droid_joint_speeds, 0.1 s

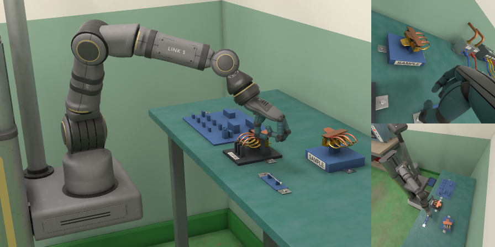R joints 89 17 59 98 -30 40 34, 451 -291 878, 4 8 -100, 65 -76 -3, 10, tips 14 24 91, 15 55 92, 6 37 62. Torso joints 358. Base. Camera -163 -1524 1399, 30 90 -32, 94 -33 -5

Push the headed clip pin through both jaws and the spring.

[0.29, 0.78, 0.27, -0.56, 0.10, 0.31, -1.27, 0.88, -0.007, -0.040, 0.000, 0.002, 0.000, -0.011, 0.000, 0.000, 0.000, 0.000, 0.000, 0.000, 0.00]
